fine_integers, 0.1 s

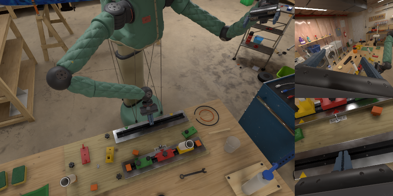R 586 -395 63, 49 -21 -84, -39 -92 0, 4. L 812 67 682, 26 -96 -7, -88 -21 -42, 110. Base. Camera 1075 -866 1124, -48 43 -76, 67 74 -1
58628,-39522,6333,28550,-5875,8311,399,81199,6713,68173,12603,-14985,16531,11000,0,0,0

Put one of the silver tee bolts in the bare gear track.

58657,-39514,6366,28542,-5871,8316,2199,81235,6747,68151,12620,-14977,16513,11000,-3,0,-2
